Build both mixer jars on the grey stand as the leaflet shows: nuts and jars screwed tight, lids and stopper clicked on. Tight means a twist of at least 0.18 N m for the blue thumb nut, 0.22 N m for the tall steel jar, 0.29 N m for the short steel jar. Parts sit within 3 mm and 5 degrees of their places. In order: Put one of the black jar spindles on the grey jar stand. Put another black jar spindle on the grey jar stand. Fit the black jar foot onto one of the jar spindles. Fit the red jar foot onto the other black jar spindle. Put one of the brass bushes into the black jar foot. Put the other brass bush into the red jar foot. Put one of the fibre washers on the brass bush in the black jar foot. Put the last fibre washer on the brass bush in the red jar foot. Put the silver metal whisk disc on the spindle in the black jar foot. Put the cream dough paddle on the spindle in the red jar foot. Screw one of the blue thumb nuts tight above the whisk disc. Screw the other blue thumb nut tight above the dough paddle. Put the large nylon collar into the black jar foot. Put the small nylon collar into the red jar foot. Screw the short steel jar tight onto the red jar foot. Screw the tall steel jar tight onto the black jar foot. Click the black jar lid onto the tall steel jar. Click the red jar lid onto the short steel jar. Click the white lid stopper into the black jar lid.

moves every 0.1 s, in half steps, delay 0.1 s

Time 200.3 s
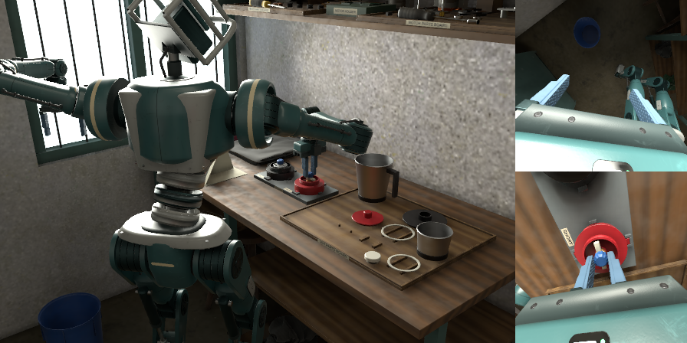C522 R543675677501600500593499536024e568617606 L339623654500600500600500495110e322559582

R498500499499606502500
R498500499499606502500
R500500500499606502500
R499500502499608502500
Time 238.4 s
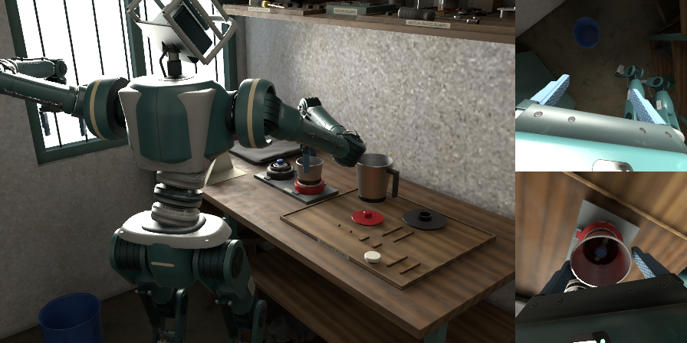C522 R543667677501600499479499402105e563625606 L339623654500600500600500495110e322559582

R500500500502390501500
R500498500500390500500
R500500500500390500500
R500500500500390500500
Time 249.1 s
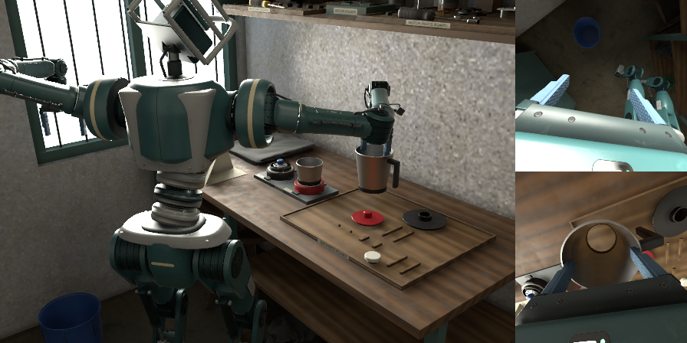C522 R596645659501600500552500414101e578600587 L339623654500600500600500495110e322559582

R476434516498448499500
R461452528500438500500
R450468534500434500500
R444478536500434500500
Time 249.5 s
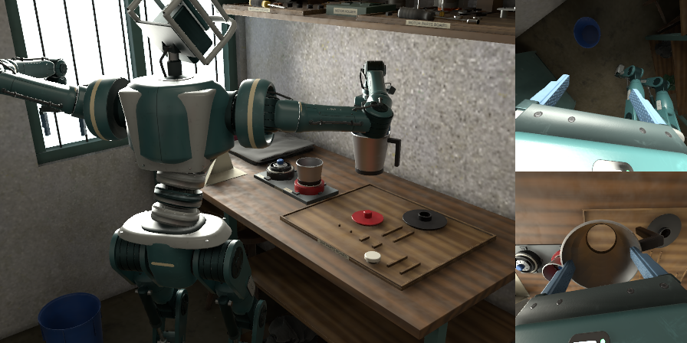C522 R590632663501600499582499442101e577598593 L339623654500600500600500495110e322559582

R441484539500434500500
R441486539500434500500e492486535
R441484539500434500500e490482536
R442482538500434500500e489478538
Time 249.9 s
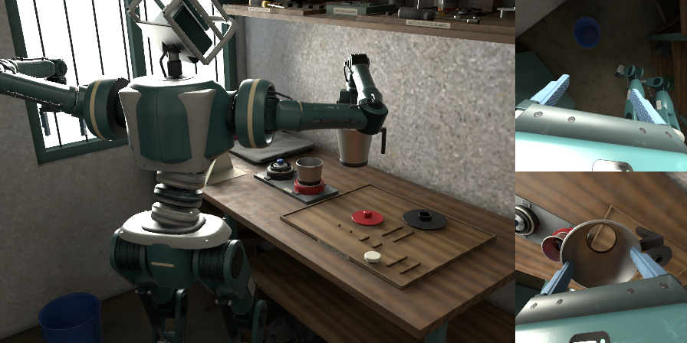C522 R577629671501600499599499489101e575596601 L339623654500600500600500495110e322559582

R441484539500434500500e487478541
R442484538500434500500e486474538
R442486538500434500500e482482543
R443486541500434500500e480482543
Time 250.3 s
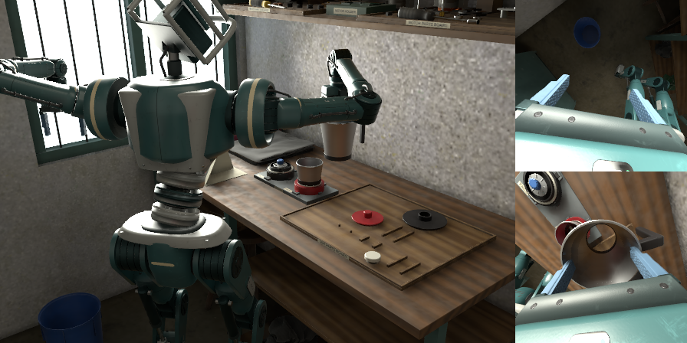C522 R566627679501600499595500532101e573592608 L339623654500600500600500495110e322559582

R441490539500436500500e479478540
R441488539500436500500e477480540
R441492539500434500500
R441494539500434500500
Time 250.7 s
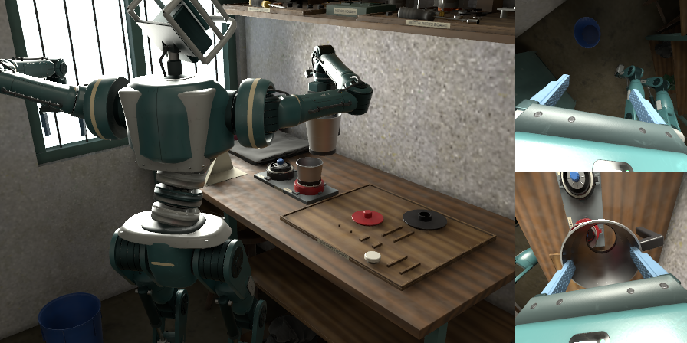C522 R552624689501600499563500578101e566588620 L339623654500600500600500495110e322559582

R441498539500434500500
R441502539502434501500
R443506541502434501500
R444510539500434500500
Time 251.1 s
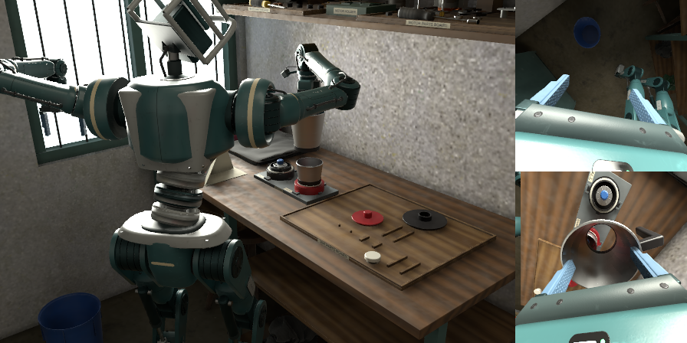C522 R539625697500600499518501598101e558588629 L339623654500600500600500495110e322559582

R442516538501434498500
R444522536501434498500
R448530534500436500500
R453538531502436501500
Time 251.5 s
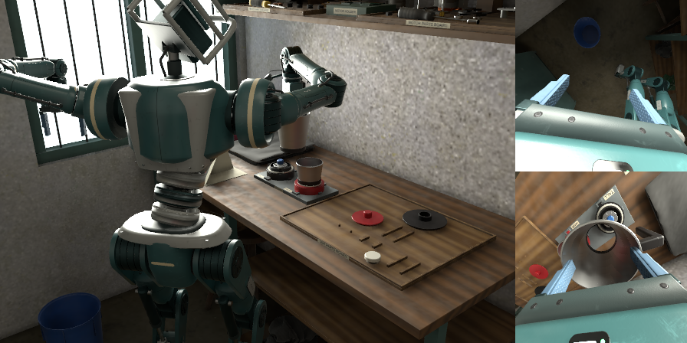C522 R527629706501600499468501595101e549589638 L339623654500600500600500495110e322559582

R460550526502442501500
R468556523500452500500
R480556515500472500500
R489548507
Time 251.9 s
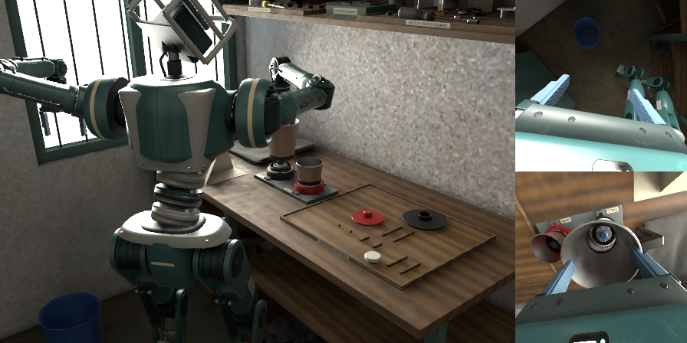C522 R519641711501600499434502575101e543593642 L339623654500600500600500495110e322559582

R496526502
hold
hold
hold
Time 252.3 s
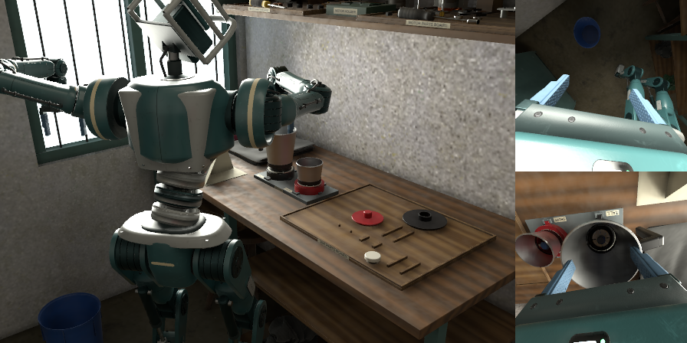C522 R518646712501600499433501574101e543595642 L339623654500600500600500495110e322559582

R502498501
R502500501
R499502502500504500500
R499502502500510500500
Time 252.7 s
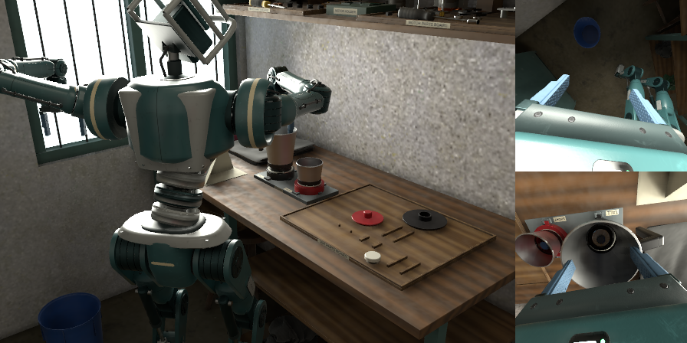C522 R518646712501600499434501575101e543595642 L339623654500600500600500495110e322559582

R500500500500516500500
R500500500502520501500
R500502500502520501500
R500502500500518500500
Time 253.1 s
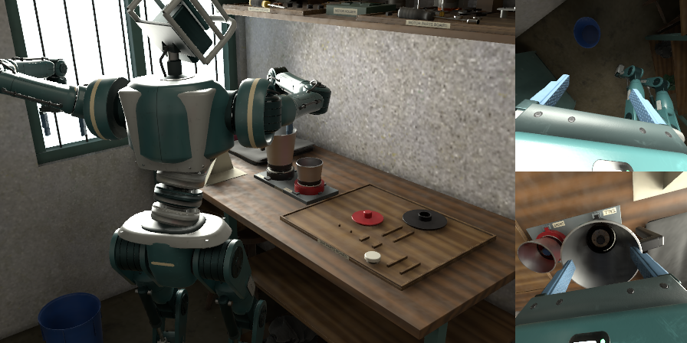C522 R519647712501600500445501583101e543596642 L339623654500600500600500495110e322559582

R500504500500518500500
R500506500500518500500
R500502500502514501500
hold
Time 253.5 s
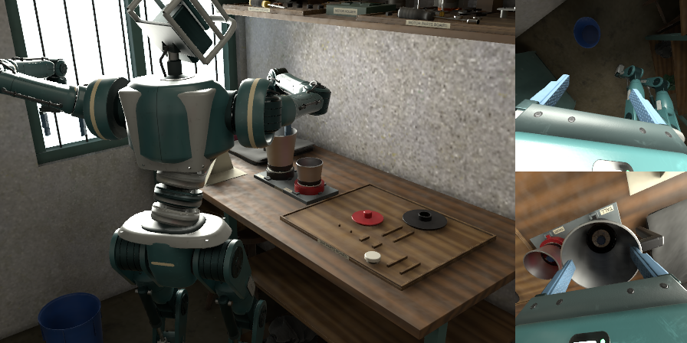C522 R519648712501600499456501590101e543596642 L339623654500600500600500495110e322559582

R499502502
R499502502
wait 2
R499502502500546500500
R499502502500592500500
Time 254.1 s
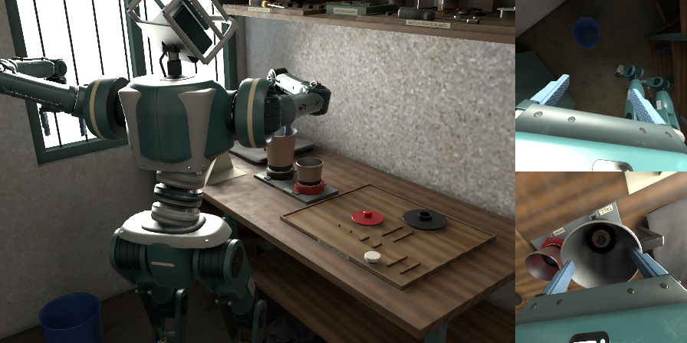C522 R519648712502600499468501595101e542596642 L339623654500600500600500495110e322559582

R500502500502610501500
R500502500503610500500
R499502502501610498500
R500502503501610498500
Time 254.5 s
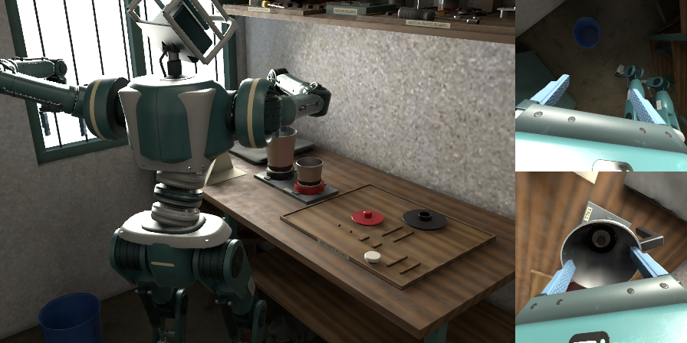C522 R518648712501600499548500588101e542597642 L339623654500600500600500495110e322559582

R502502501501610498500
R502502501503610500500
R502502501501610498500
R500502503501608498500
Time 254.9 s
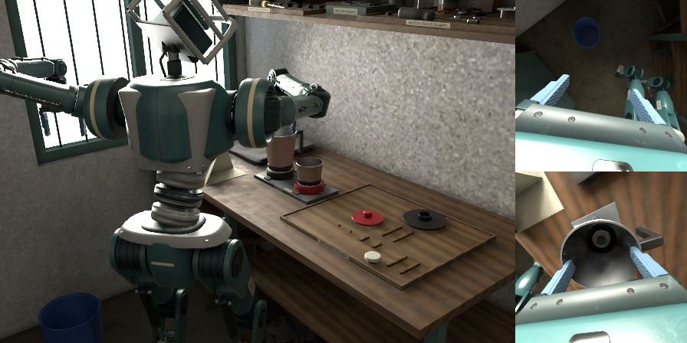C522 R519648712500600499597500524101e542598642 L339623654500600500600500495110e322559582

R499502502501610498500
R500502500501610498500
R502502501500610497500
R502502501500610497500
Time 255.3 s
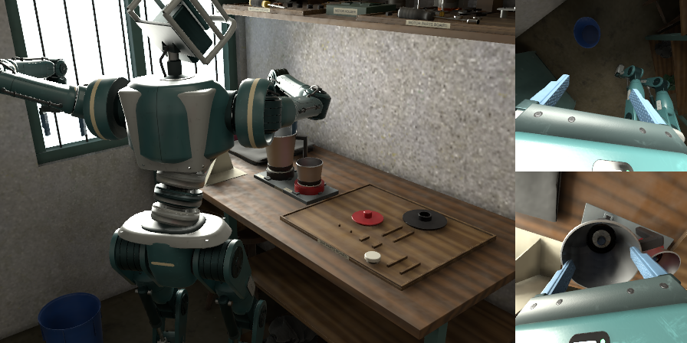C522 R518648712500600499583499445101e542600642 L339623654500600500600500495110e322559582

R500502500500610497500
R500502500500610497500e494514500
R500502500498608499500
R500502500500608500500
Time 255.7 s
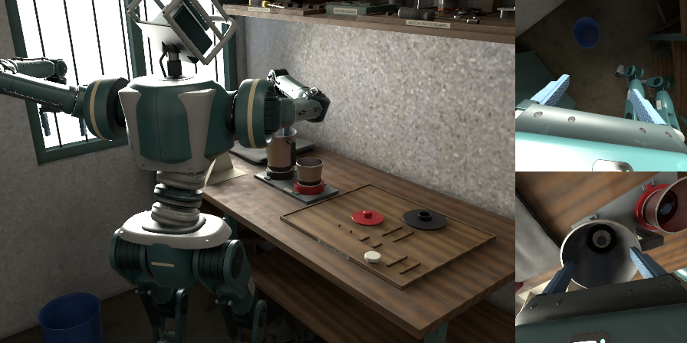C522 R519648712501600500516499401101e541602642 L339623654500600500600500495110e322559582

R500502500500610500500
R500502500500610500490
R499502502500610500500
R499502502500602500500
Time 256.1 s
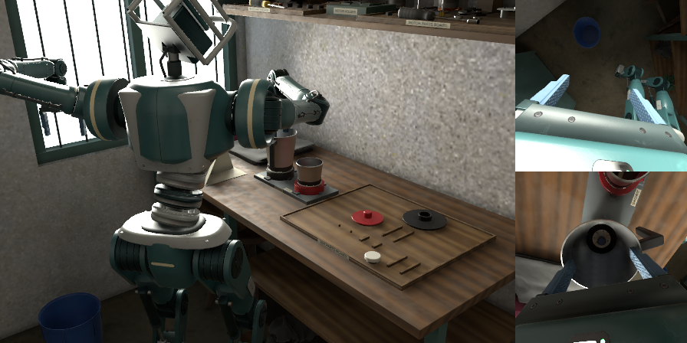C522 R518649712501600500438501421091e541604642 L339623654500600500600500495110e322559582

R500502500499564502500
R501500498499524502500
R500500500500504500500
R500500500
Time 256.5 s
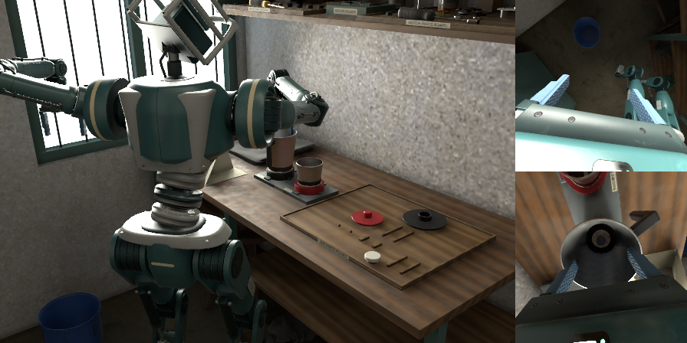C522 R519649712501600499418500443091e540605642 L339623654500600500600500495110e322559582

hold
hold
R500500500500456500500
R500500500500414500500
R500498500500398500500
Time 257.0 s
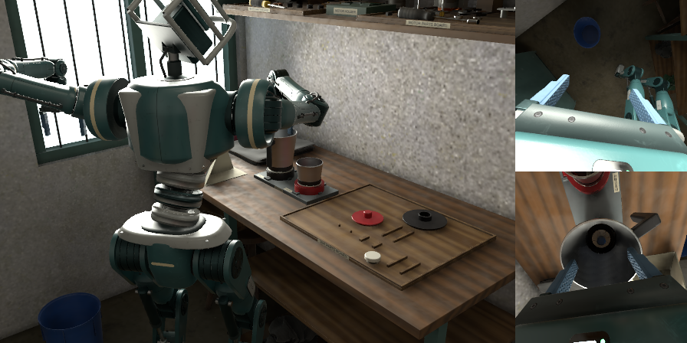C522 R519649712501600500433500426091e541604642 L339623654500600500600500495110e322559582

R500500500500396500500
R500500500500396500500
R500500500499396502500
R500500500500396500500
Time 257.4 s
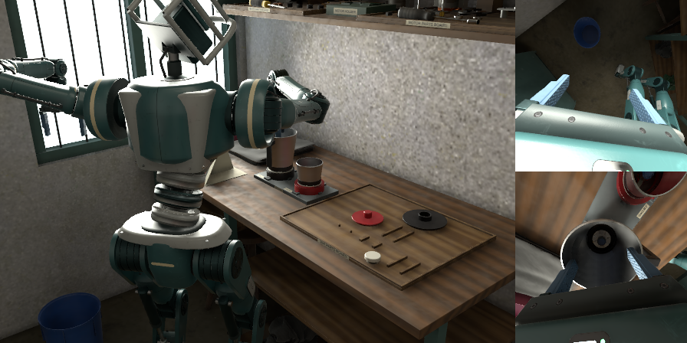C522 R518649712501600500504500400091e541602642 L339623654500600500600500495110e322559582

R500500500500396500500
R500498500500396500500
R500498500500398500500
R500500500500396500500
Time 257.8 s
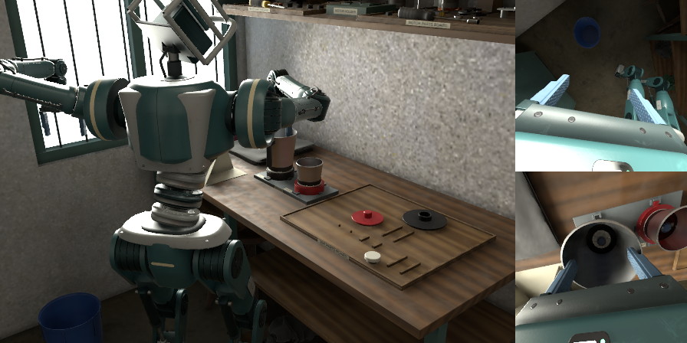C522 R518649712501600500573499431091e542600642 L339623654500600500600500495110e322559582

R500502500500396500500
R500500500499396502500
R500500500499396502500
R500498500500396500500
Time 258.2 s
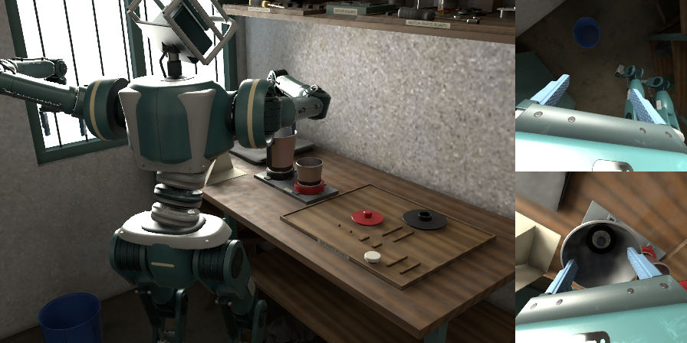C522 R518649712501600499600499502091e542599642 L339623654500600500600500495110e322559582

R500500500500396500500
R500500500500396500500
R500500500500396500500
R500500500500396500500
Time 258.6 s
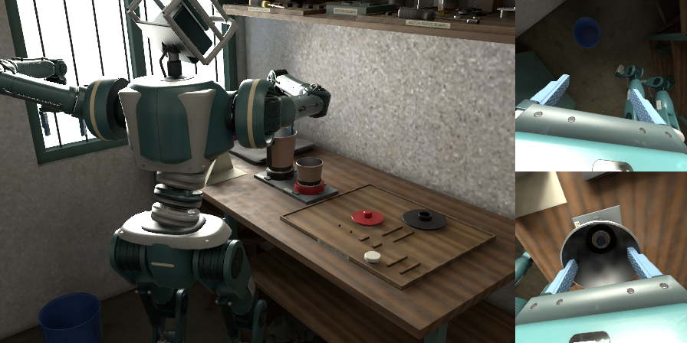C522 R518649712501600500570499572091e543597642 L339623654500600500600500495110e322559582

R500500500499396502500
R500500500499396502500
R500500500500396500500
R500500500500396500500
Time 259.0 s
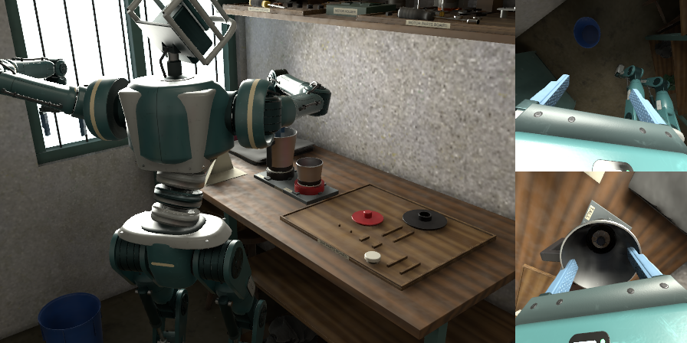C522 R519649712501600499509500600091e543597642 L339623654500600500600500495110e322559582

R500500500499398502500
R500500500499396502500
R500500500500396500500
R500500500500396500500
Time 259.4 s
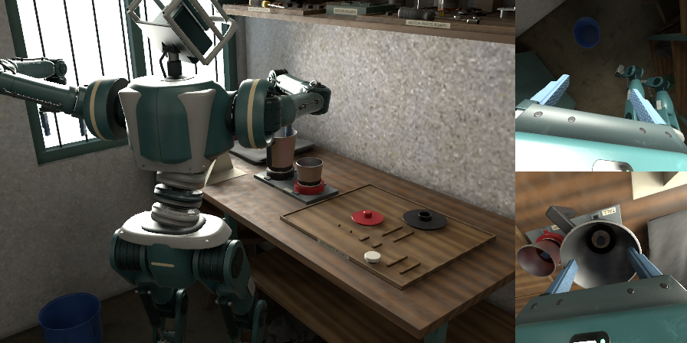C522 R519649712501600499430501571091e543595642 L339623654500600500600500495110e322559582

R500500500500396500500
R500498500500396500500
R500498500499402502500
R500500500499440502500
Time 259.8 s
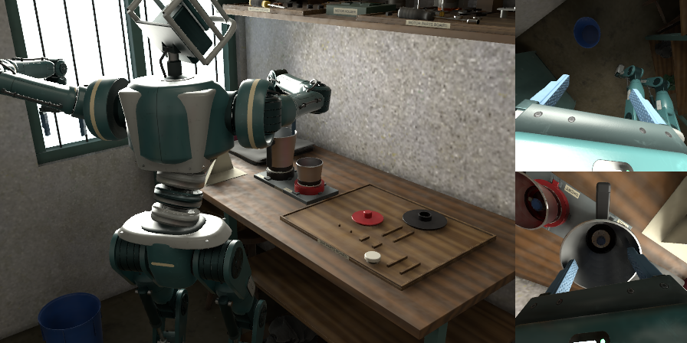C522 R519648712501600500400501502091e543594642 L339623654500600500600500495110e322559582

R500502500500478500500
hold
hold
R500500500500546500510
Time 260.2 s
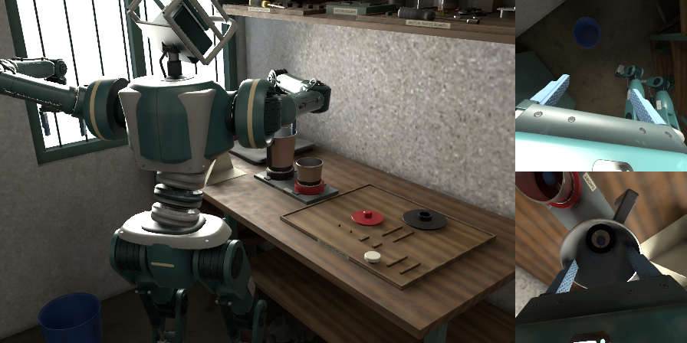C522 R519649712501600499401501483091e543594642 L339623654500600500600500495110e322559582

R500500500500590500500
R500500500498608499500
R500500500498608499500
R500500500501608498500
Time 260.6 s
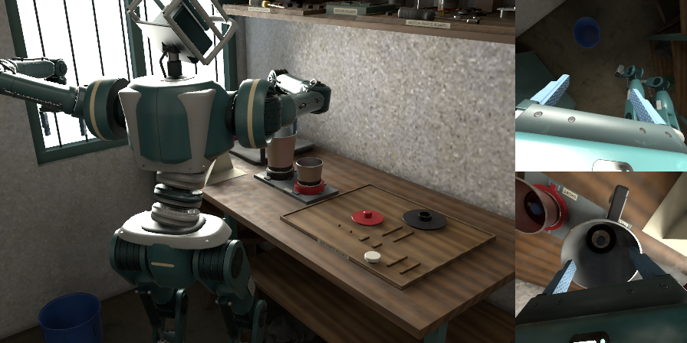C522 R519649712501600499411501545098e543595642 L339623654500600500600500495110e322559582

R500500500501608498500e500514497
R500500500500608500500
R500500500500606500500
R499500502500606500500
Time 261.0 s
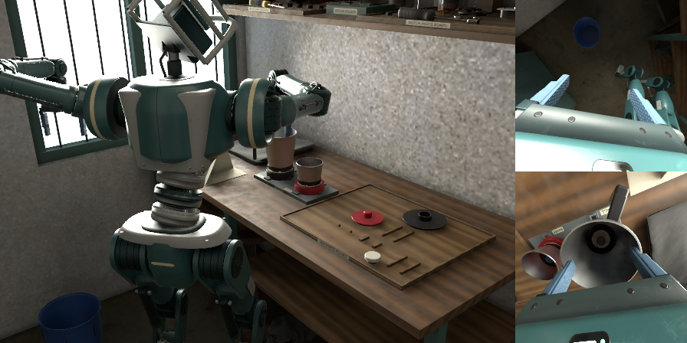C522 R519649712501600499471501596098e543597642 L339623654500600500600500495110e322559582

R499500502500608500500
R499500502501608498500
R500500500501606498500
R500502500500606500500
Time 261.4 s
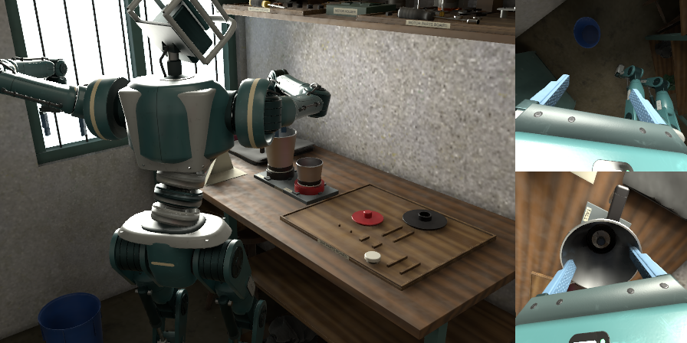C522 R518649712501600499549500587098e542598642 L339623654500600500600500495110e322559582

R500502500500608500500
R500500500501608498500
R500500500501606498500
R500500500500606500500
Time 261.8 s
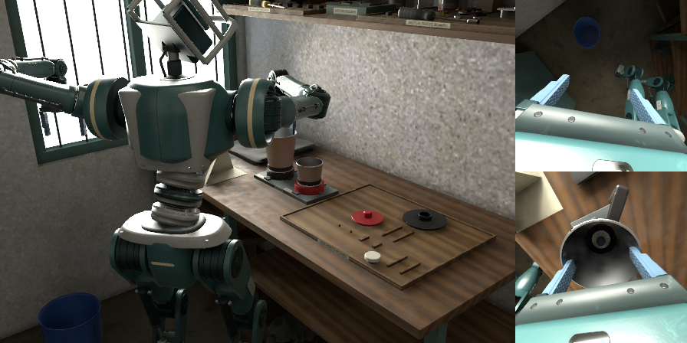C522 R518649712501600499597499525098e542599642 L339623654500600500600500495110e322559582

R500500500500608500500
R499500502501608498500
R499500502501606498500
R500500500500606500500
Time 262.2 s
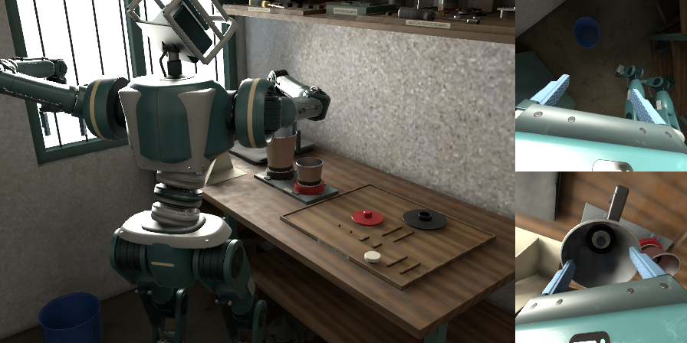C522 R519649712501600499585499447098e542601642 L339623654500600500600500495110e322559582

R500500500500608500500
R500500500500608500500
R500500500501606498500
R499500502501606498500
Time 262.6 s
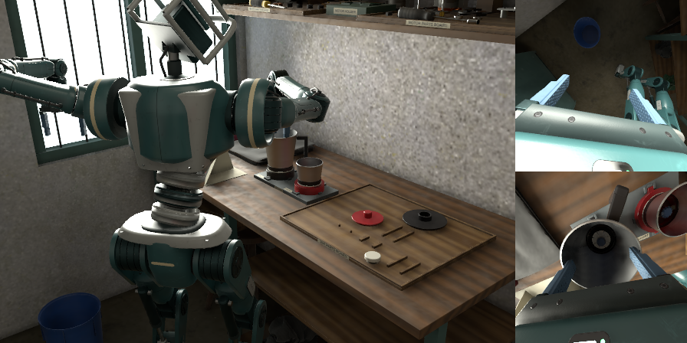C522 R519649712501600499520499402098e541602642 L339623654500600500600500495110e322559582

R499500502500608500500
R499500502502608501500
R500500500502600501500
R502500501502566501500
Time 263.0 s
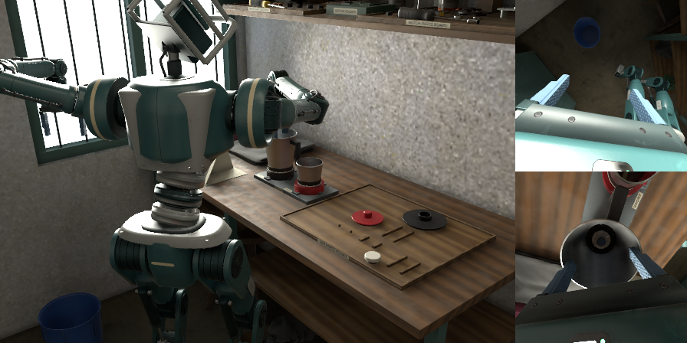C522 R518649712501600499446500416096e541604642 L339623654500600500600500495110e322559582

R502502501500532500500
R502502501
hold
hold
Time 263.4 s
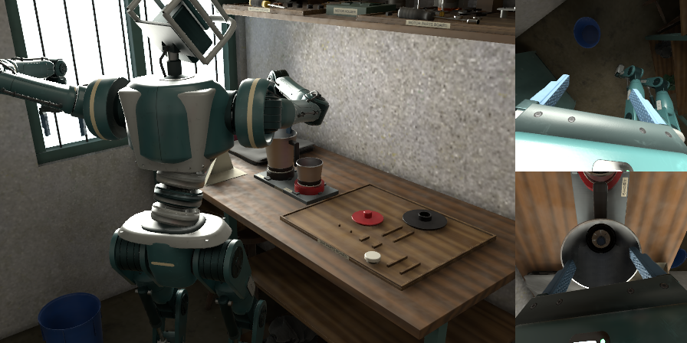C522 R518649712501600499432500427099e540604642 L339623654500600500600500495110e322559582

hold
R502502501
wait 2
R502502501500508500490
R502502501500506500490
R502502501500506500490
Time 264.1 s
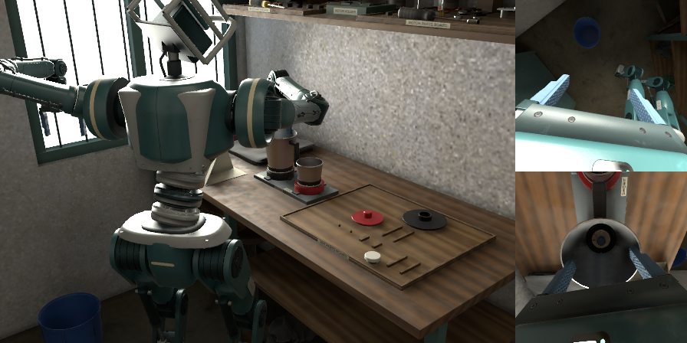C522 R519650712501600499431500428093e540604642 L339623654500600500600500495110e322559582

R500500500500504500493
R498500499
hold
hold
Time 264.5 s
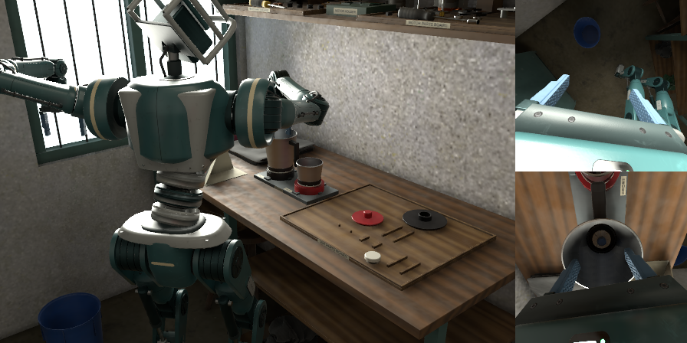C522 R519650712501600499429500429082e541604642 L339623654500600500600500495110e322559582

hold
hold
hold
R497498500
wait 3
R500488500
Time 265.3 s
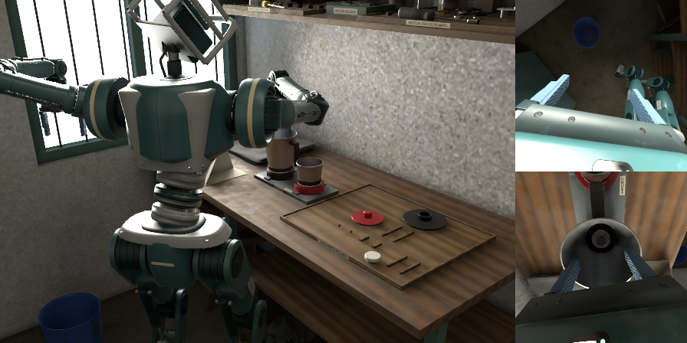C522 R518650712501600499429500429082e540604642 L339623654500600500600500495110e322559582

R504474498500498500478
R518458484501492498500e521490491
R535452467500488500500e541490477
R556462448500484500500e560500456
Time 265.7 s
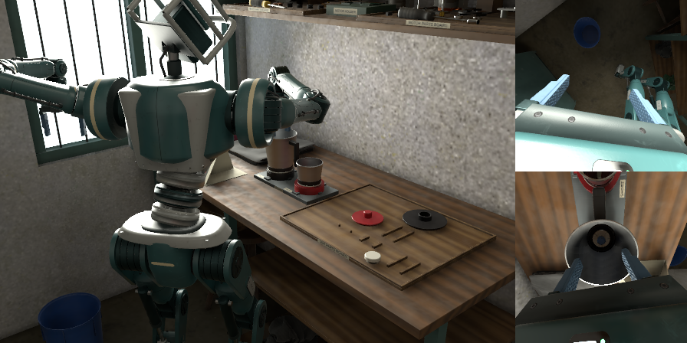C522 R520644711501600499431500428068e542602641 L339623654500600500600500495110e322559582

R570480436500482500500e570502444
R575496430498482499500
R576502428497482500500e570490428
R576510428499482502500e567492420
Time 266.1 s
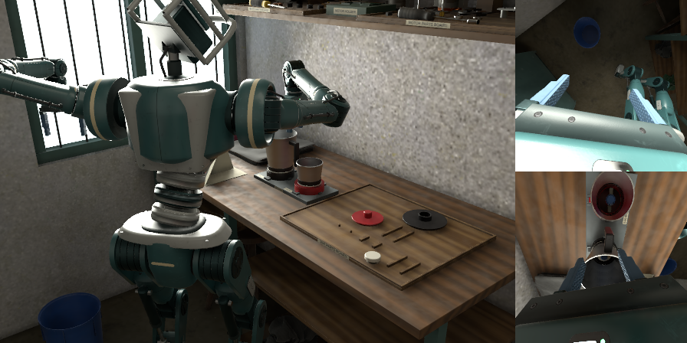C522 R536639696502600500442501418060e560602625 L339623654500600500600500495110e322559582

R576516431499482502500e557498420
R573522431497482500500
R572524433500482500500
R573526431500482500500
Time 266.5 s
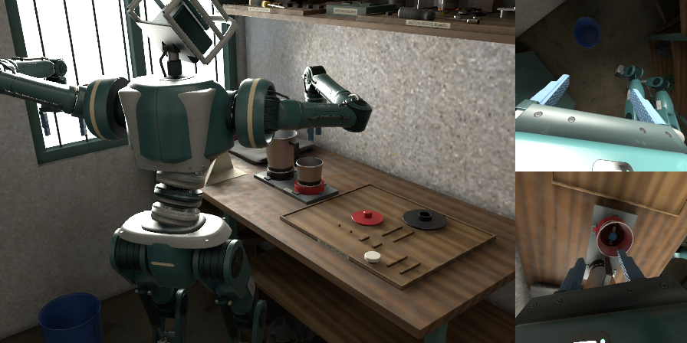C522 R552643681501600499454500411060e572601608 L339623654500600500600500495110e322559582

R573526431500484500500
R572528433500484500500
R574530434500482500500
R574530434499482502500
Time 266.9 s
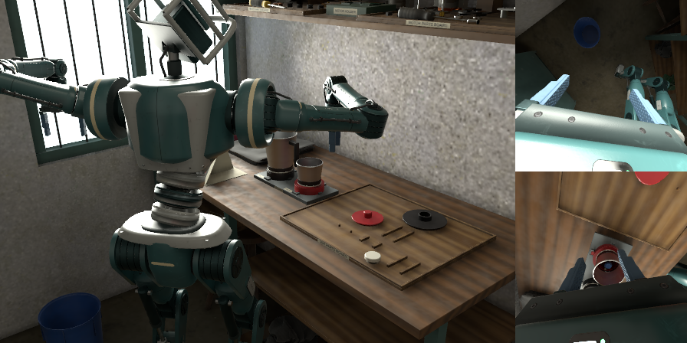C522 R568649666501600500466500406060e577600590 L339623654500600500600500495110e322559582

R572530433499482502500
R572532433498482499500
R572532433498482499500
R572530433500482500500
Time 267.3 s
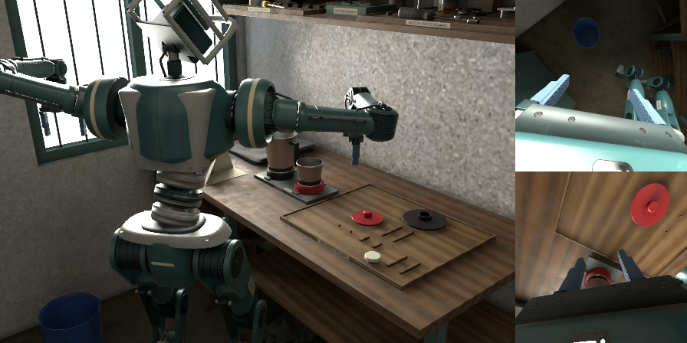C522 R584655651501600499479499402060e579596575 L339623654500600500600500495110e322559582

R572530433500482500500
R571530434500484500500
R571530434500484500500
R574530434500482500500
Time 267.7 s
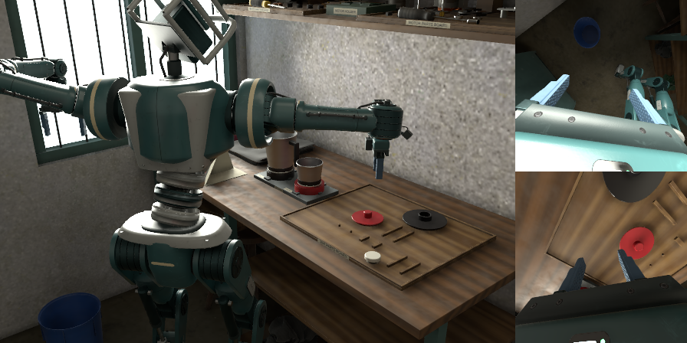C522 R599662636501600499492499400060e579591565 L339623654500600500600500495110e322559582

R574530434500482500500
R572532433500482500500
R572532433501482498500
R568534437501482498500
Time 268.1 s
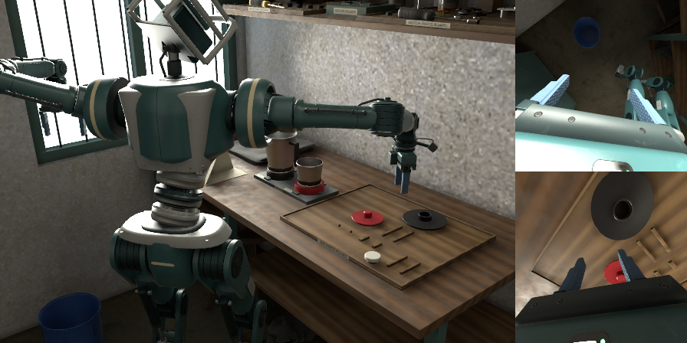C522 R615668621501600499506499400060e578589561 L339623654500600500600500495110e322559582

R563536443500484500500
R545540459500486500500
R525538477500490500500
R509524492
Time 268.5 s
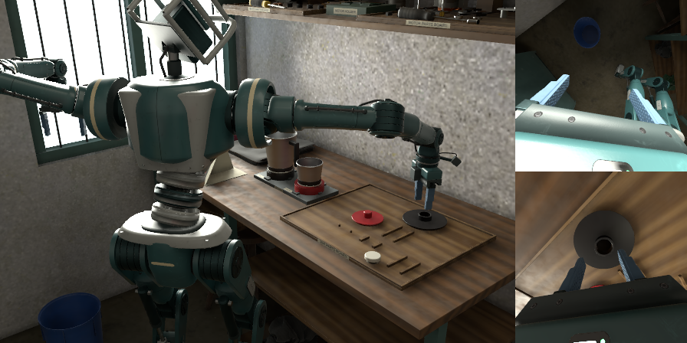C522 R627676611501600499517499401060e578591563 L339623654500600500600500495110e322559582

R503508497
hold
hold
R499516502
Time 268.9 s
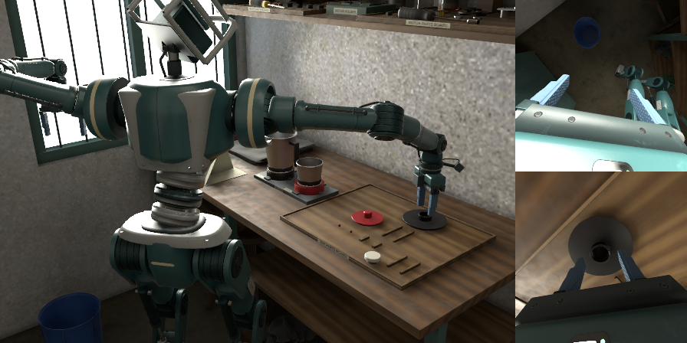C522 R627678610501600499518499402060e578591563 L339623654500600500600500495110e322559582

R500530500
R500532500
R500526500
R500516500
